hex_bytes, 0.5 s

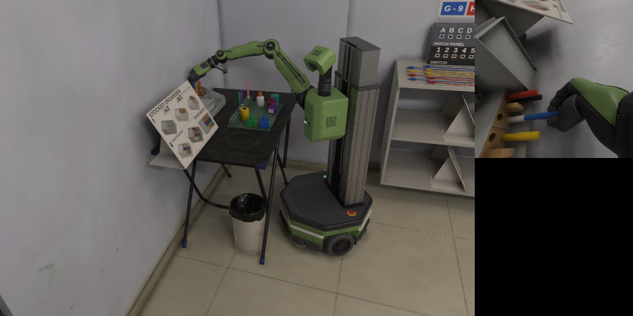R -306 752 2083, -61 73 30, -63 -22 -74, 8, tips 14 35 124, 23 57 125, 6 59 124, -10 43 55. Base. Camera 1628, -3 53 85, 100 6 0

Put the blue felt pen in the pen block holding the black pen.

95C78F98C83A809849FFF800800800800800800800800800800800800800800800
